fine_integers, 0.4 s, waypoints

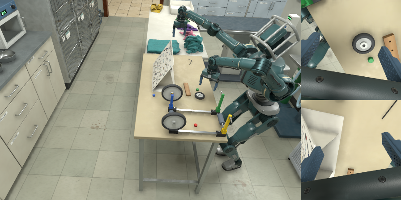R 485 -589 1119, 0 0 -100, -97 -25 0, 98. L 418 12 1001, -1 0 -100, 71 -71 0, 98. Base. Camera 1027 1108 1882, -14 -74 -66, -99 15 4
48541,-58897,111914,-24846,19201,83,9789,41776,1182,100113,29008,12060,-169,9844,0,0,0

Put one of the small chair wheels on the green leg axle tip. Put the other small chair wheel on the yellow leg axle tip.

48559,-58902,111913,-24846,19199,83,9789,41861,1223,100116,29010,12061,-174,9844,-412,-5826,371
